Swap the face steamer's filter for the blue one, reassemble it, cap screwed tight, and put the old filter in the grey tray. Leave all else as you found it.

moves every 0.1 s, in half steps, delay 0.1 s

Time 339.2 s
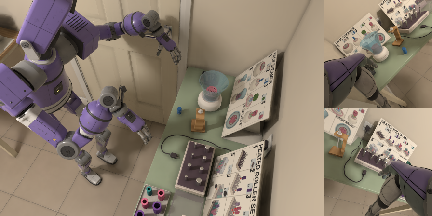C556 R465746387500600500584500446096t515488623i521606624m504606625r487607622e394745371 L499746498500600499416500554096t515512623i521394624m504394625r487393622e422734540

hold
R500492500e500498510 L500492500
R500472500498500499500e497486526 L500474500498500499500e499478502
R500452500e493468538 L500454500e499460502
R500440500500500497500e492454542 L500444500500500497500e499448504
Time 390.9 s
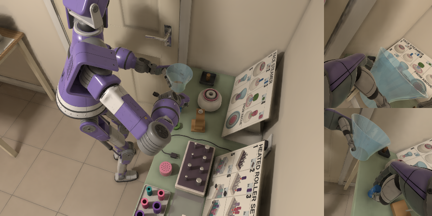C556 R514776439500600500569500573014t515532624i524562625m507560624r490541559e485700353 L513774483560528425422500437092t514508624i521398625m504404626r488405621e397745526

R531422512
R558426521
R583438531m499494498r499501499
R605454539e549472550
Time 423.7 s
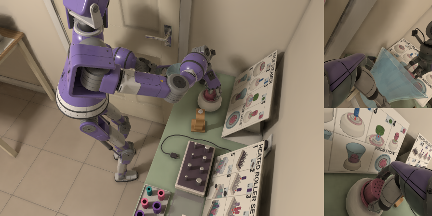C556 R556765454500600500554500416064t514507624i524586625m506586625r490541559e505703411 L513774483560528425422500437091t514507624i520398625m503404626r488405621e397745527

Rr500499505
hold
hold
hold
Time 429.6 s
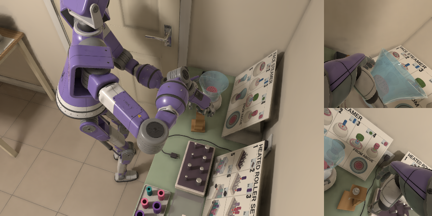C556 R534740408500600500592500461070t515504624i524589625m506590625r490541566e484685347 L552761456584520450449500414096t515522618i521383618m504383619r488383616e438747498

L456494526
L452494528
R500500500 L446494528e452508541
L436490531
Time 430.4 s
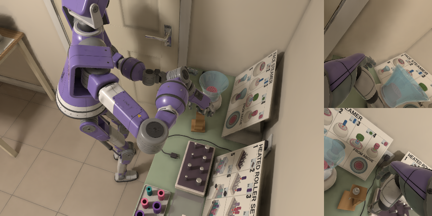C556 R534740408500600500592500461070t515504624i524589625m506590625r490541566e484685347 L529758468584520450449500414096t515522618i521383618m504383619r488383616e417750513

L485498506
hold
hold
hold
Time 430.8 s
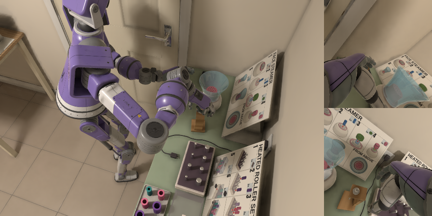C556 R534740408500600500592500461070t515504624i524589625m506590625r490541566e485685347 L526758470584520450449500414096t515522618i521383618m504383619r488383616e413750515

hold
hold
hold
hold
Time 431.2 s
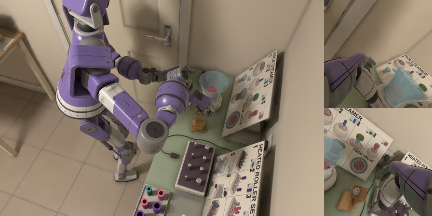C556 R534740408500600500592500461070t515504624i524589625m506590625r490541566e485685347 L526758469584520450449500414096t515522618i521383618m504383619r488383616e413750515

hold
hold
hold
hold
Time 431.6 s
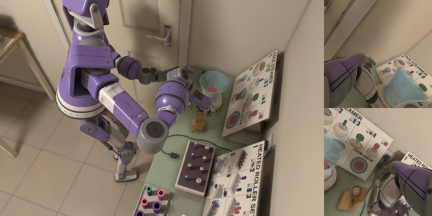C556 R534740408500600500592500461070t515504624i524589625m506590625r490541566e485685347 L526758469584520450449500414096t515522618i521383618m504383619r488383616e413750515

done
